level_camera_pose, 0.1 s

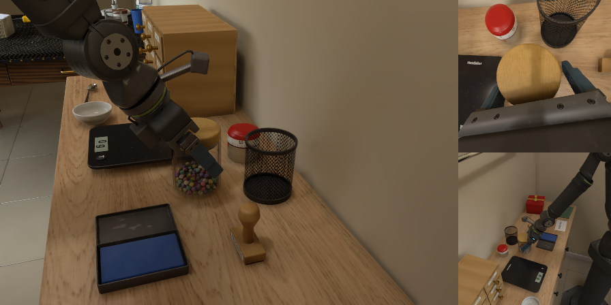R -47 311 541, 48 82 30, 54 -1 -84, 98. Camera 376, 1 49 87, 100 -2 0
R488578385548582530554499416098

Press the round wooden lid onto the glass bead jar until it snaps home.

R488576386545584529555500416098
